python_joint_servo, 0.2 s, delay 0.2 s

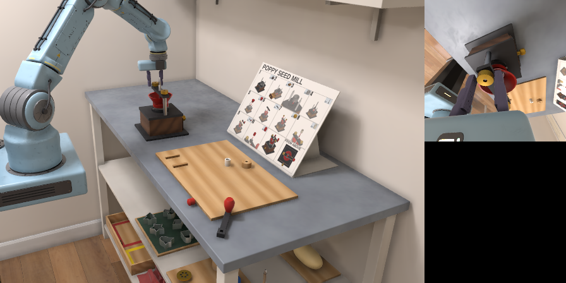R joints -37 39 -11 87 -10 64 108, 553 287 181, 1 -1 -100, 98 -20 1, 33. Torso joints 585. Camera 16 -1249 644, 41 82 -40, 90 -44 2
arm.servo_j([-0.652, 0.682, -0.191, 1.514, -0.175, 1.119, 1.893])
arm.gripper.move(0.033)
torso.move(0.585)

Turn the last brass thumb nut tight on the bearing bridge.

arm.servo_j([-0.527, 0.682, 0.042, 1.499, -0.349, 1.117, 1.130])
